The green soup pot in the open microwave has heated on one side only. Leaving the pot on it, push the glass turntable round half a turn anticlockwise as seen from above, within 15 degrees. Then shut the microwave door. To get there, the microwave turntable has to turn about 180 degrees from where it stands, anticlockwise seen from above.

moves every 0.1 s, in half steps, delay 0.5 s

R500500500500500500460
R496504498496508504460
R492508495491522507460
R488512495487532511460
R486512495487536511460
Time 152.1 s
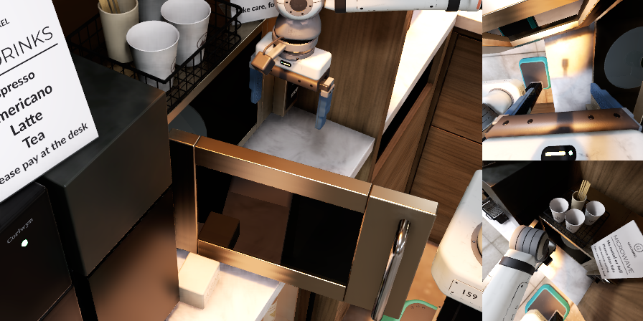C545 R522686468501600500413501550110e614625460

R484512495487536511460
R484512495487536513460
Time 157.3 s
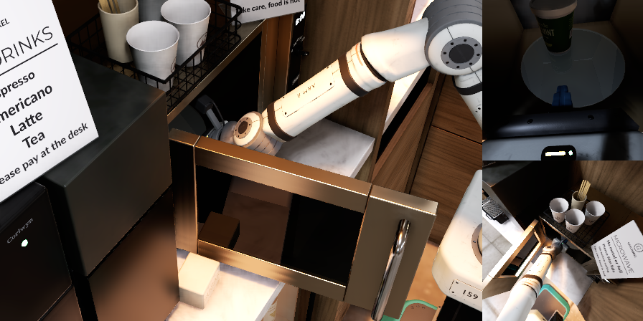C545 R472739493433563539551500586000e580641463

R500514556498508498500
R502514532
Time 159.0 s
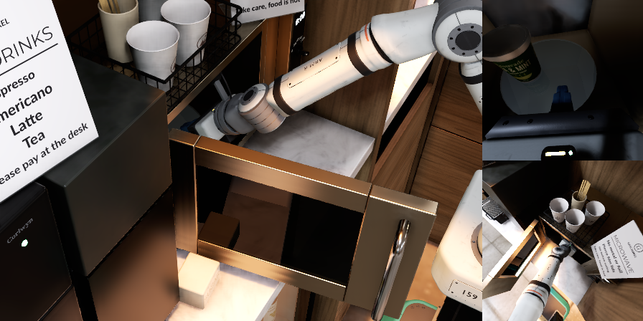C545 R473733502435564542554500584000e584639466

R483528487
R515518507
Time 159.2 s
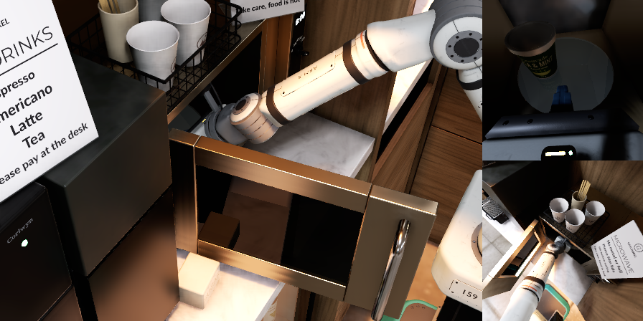C545 R467733493433564538550500587000e580641463

R539510517500504500500
R556510532498510498500
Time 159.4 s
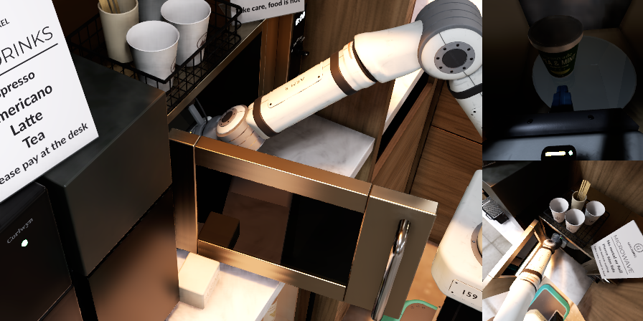C545 R462735487432564535546500589000e578642462

R565510545498512498500
R566510559500512498500
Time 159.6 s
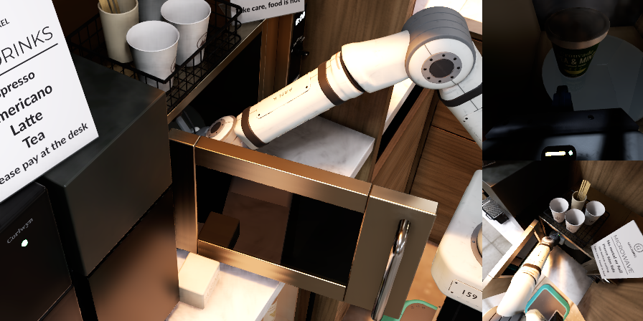C545 R458738483431564534544500590000e574645461

R559510567500514498500
R547512574500514498500
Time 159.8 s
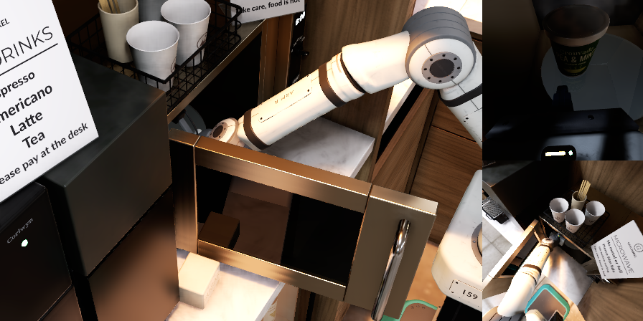C545 R461739485431564534544500590000e575645461

R538512579500514498500
R526512584498514498500
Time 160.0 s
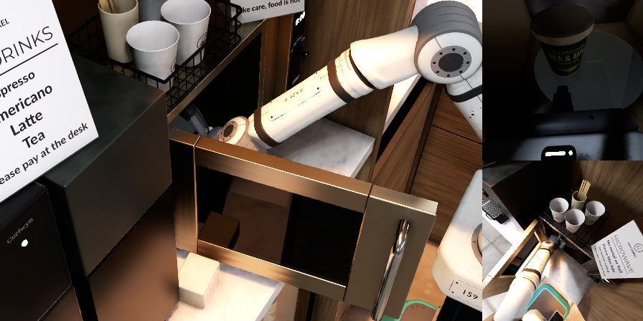C545 R466739487432564536547500588000e576643461

R516512583498514498500
R506512573498512498500
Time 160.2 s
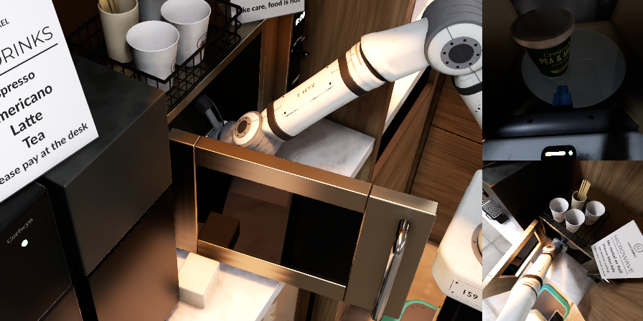C545 R472739493433564539550500586000e580641463

R502512554500508498500
R504512532
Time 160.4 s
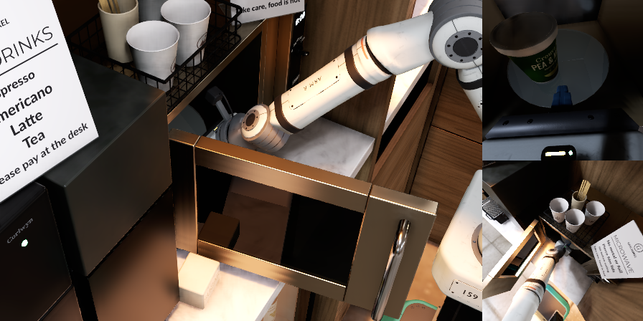C545 R477739503436563543555500583000e583639467

hold
hold
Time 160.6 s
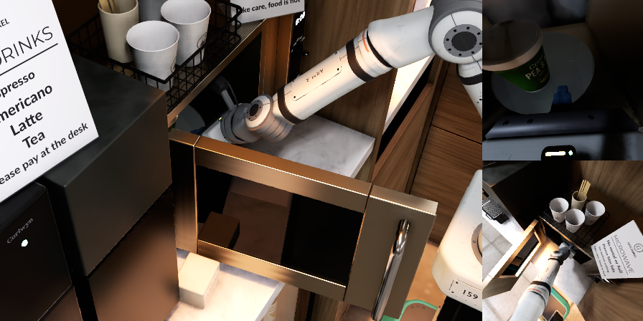C545 R478739511437563545559500581000e583640470

R506512502498502496500
hold
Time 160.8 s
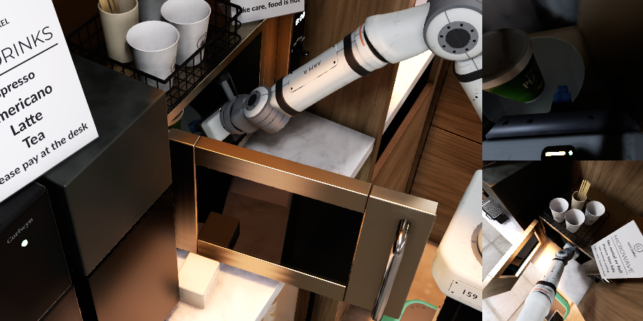C545 R478739517439563547561501579000e582640472

hold
R510492499
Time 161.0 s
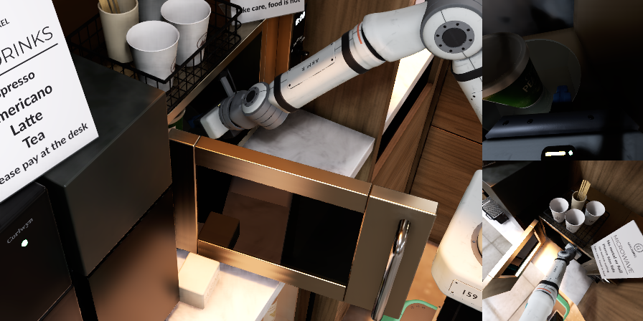C545 R478739518438563548561500579000e582641472

R521472492
R544454469498500498500
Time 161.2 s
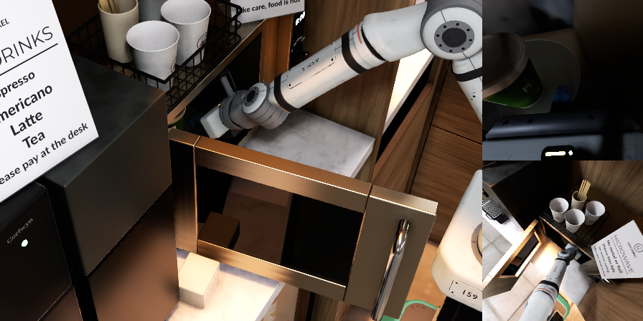C545 R478739518439563548561500579000e582641472

R568452445496500498500
R579452432496500496500
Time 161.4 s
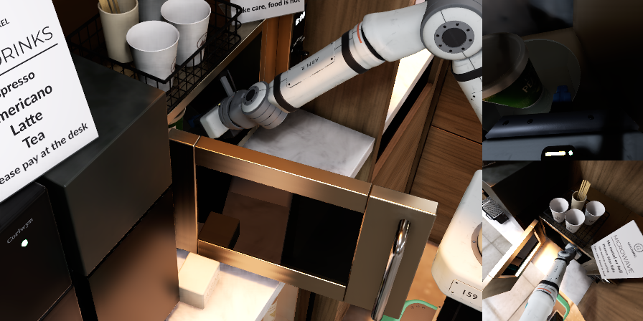C545 R478739518439563548562500579000e582641472

R582452428
R578448428496502496500
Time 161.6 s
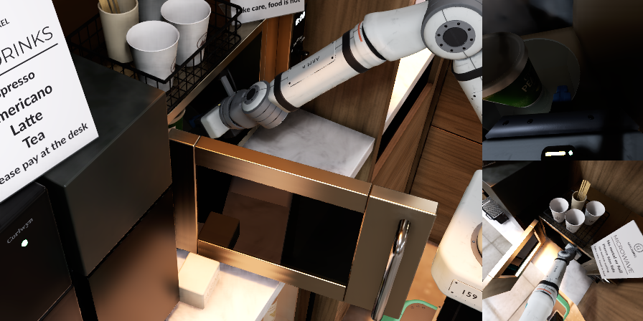C545 R479738518440564548562500579000e582640472

R574446425496500494500
R566440423494500494500
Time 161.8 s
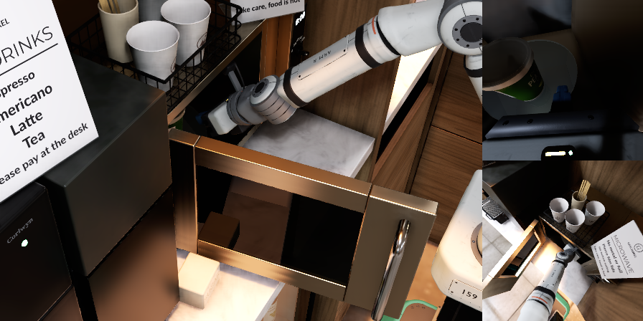C545 R484733514440565547562500579000e587637470

R560436422494500494500
R554432420494498494500
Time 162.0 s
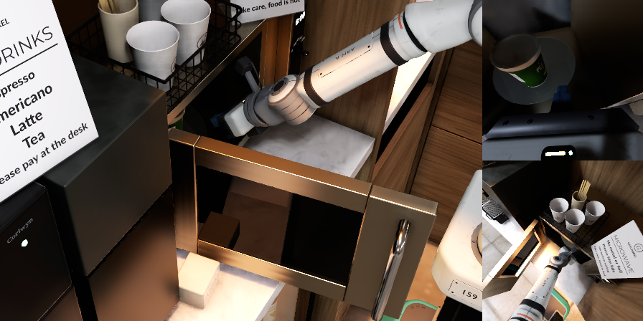C545 R492728507441566546562500579000e596632467

R550430420495498492500
R544426419495498492500
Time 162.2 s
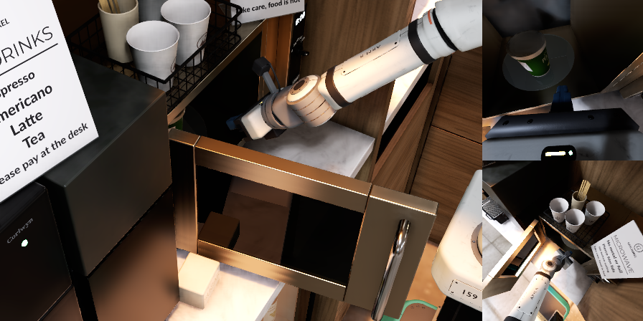C545 R502721497442568546562500578000e610626461

R542426419495498492500
R542426419495498492500
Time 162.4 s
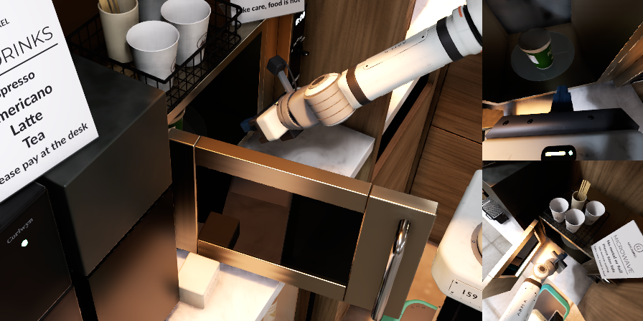C545 R508714489443569544562501578000e620624459

R542424419493498491500
R540424417492498493500
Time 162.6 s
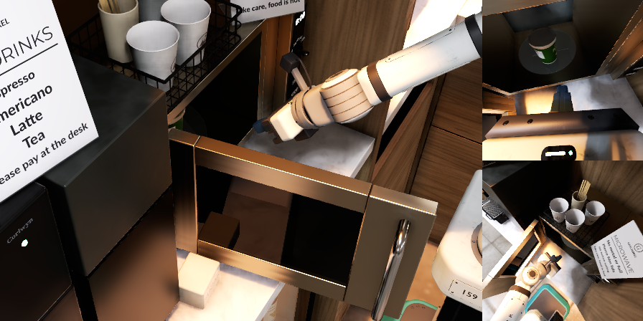C545 R512709483444571543561500579000e624623458

R540426417494498494500
R540426417495498492500
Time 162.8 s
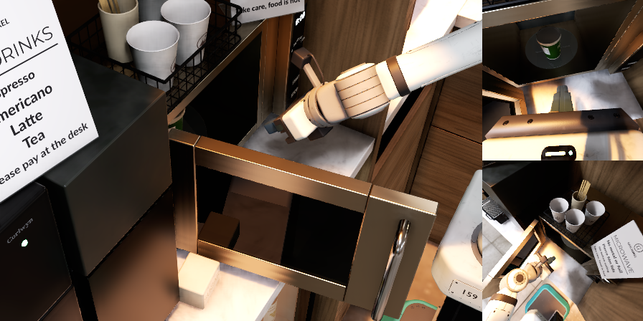C545 R517702475446573542561500579000e632622457

R537428415495498492500
R527438406494498494500
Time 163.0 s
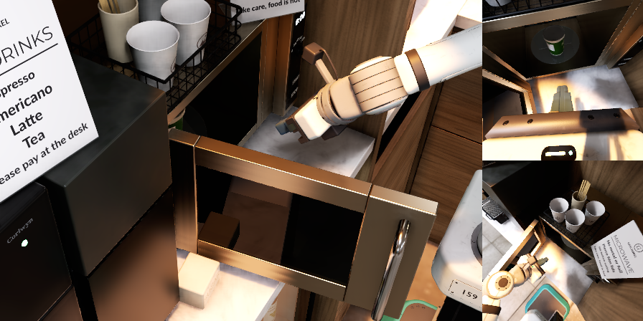C545 R521694467448575540560500580000e638622458

R514450397494498494500
R496468389494500494500
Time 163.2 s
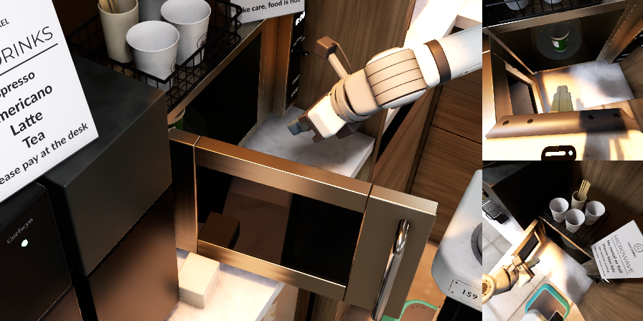C545 R525686458449577538560500580000e643622459

R481484386496500494500
R472510390
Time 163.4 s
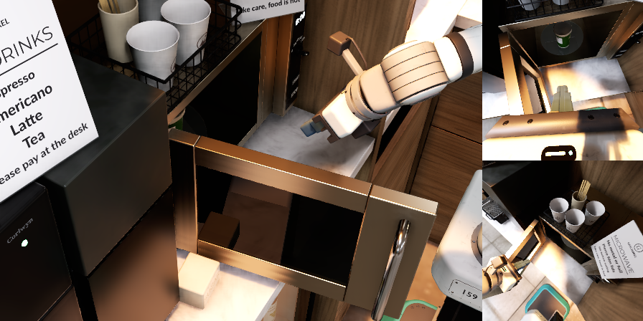C545 R531677448451580535559500581000e645622460

R473534404498500498500
R484570443
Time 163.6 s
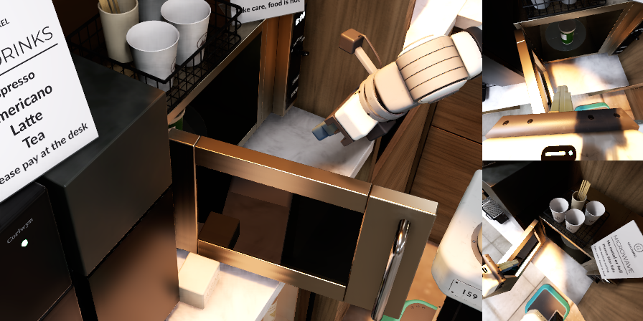C545 R532673440452581534558500581000e645622461

R495590486
R508572525498500500500
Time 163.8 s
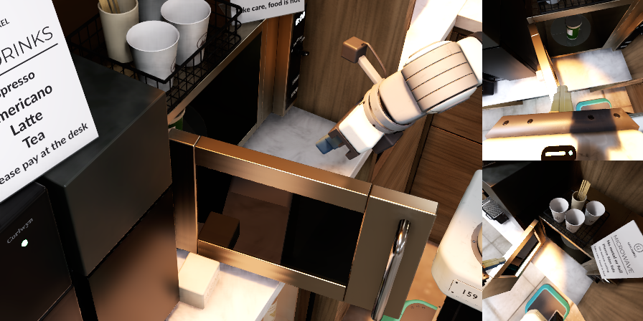C545 R531670426455583533558500581000e636622456

R517534543
R522508552
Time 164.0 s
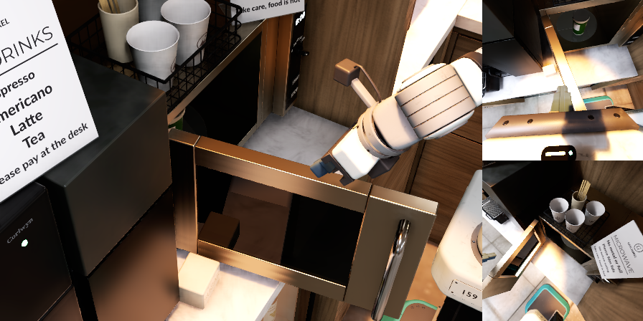C545 R528673416455583533558499581000e630623451

R522500556
R521498562
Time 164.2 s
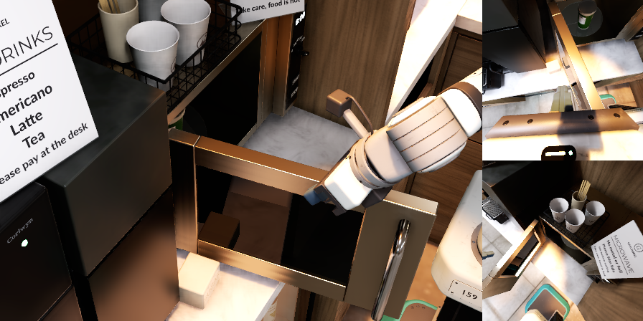C545 R528680413456583533559499581000e628623450

R521498570
R518498582
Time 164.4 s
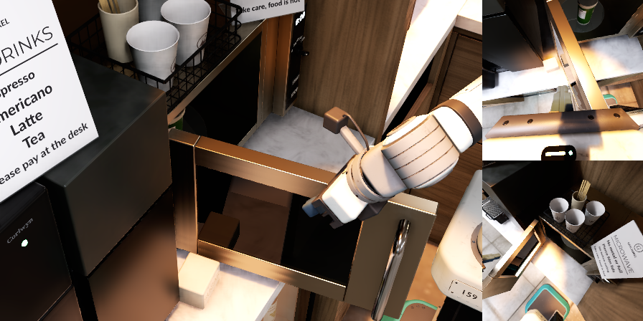C545 R529686418456584532559500581000e630622452

R513500589
R507498593
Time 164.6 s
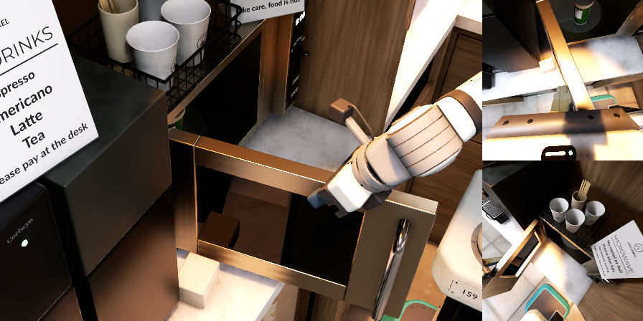C545 R531687421455584532558500581000e632622453

R503498594
R493498594502500500500
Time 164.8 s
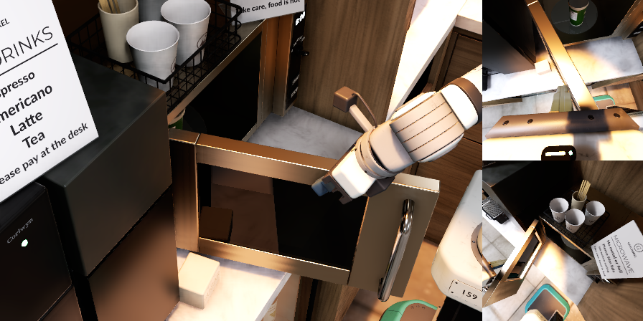C545 R533686430455584531558501581000e639622458

R487500593
R479500591
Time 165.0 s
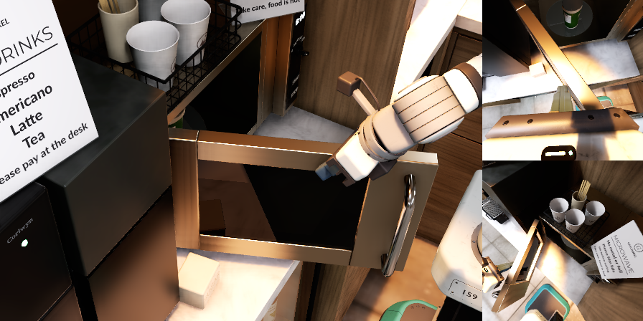C545 R535687439455584531558501581000e644622460

R473500588
R465498588
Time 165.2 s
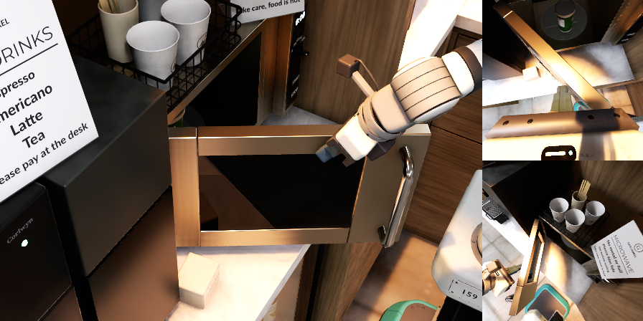C545 R535686446456584531558501581000e646622461

R457498585
R454500579
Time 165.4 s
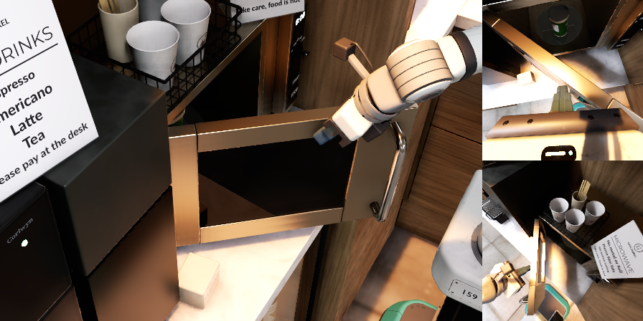C545 R534686456456584531558500581000e649623461

R453500569
R453500559
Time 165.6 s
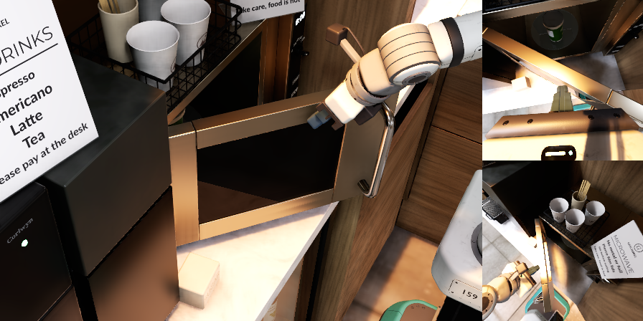C545 R532687465456584531558500581000e649623459

R454500553
R456500545
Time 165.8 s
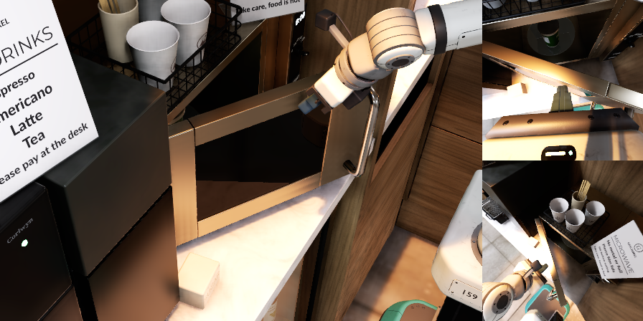C545 R527686476456584531558500581000e645622458

R461498537
R466498529
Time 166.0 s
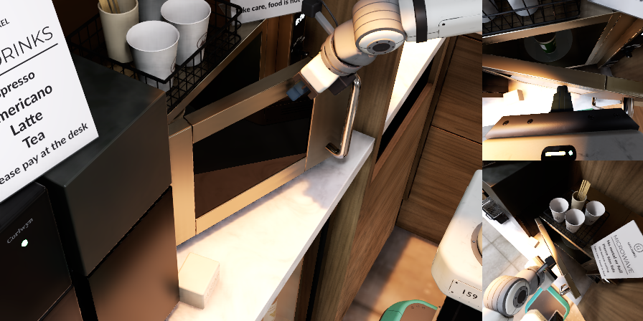C545 R523687482456584531558500581000e642622457

R470498524
R475500518
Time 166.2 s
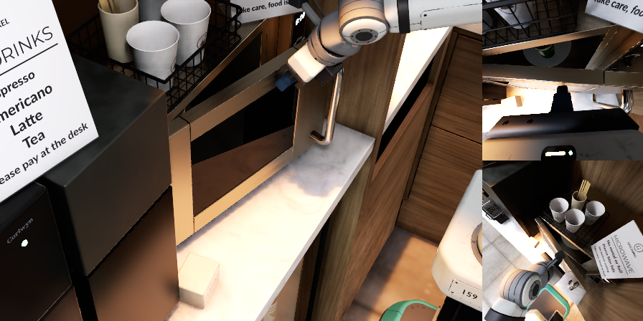C545 R517687489456584531558500581000e634622458

R479500514
R487500509
